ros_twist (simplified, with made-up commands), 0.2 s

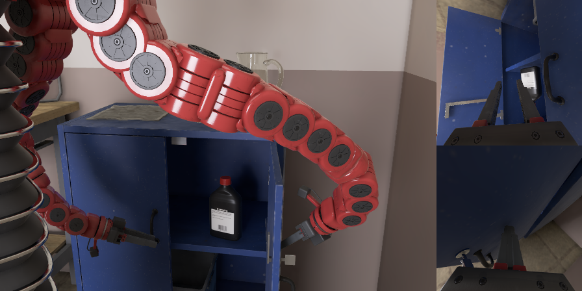R 542 -164 658, -7 71 -70, 100 5 -5, 0. L 363 210 573, 83 -37 -42, 39 92 -5, 33. Camera -174 -748 1187, 62 73 -27, 76 -65 -1

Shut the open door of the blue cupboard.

right_twist: {linear: {x: -0.094, y: 0.113, z: -0.033}, angular: {x: 0.13, y: 0.01, z: 0.14}}
right_gripper: {position: 0.000}
left_twist: {linear: {x: 0.000, y: 0.000, z: 0.000}, angular: {x: 0.00, y: 0.00, z: 0.00}}
left_gripper: {position: 0.033}
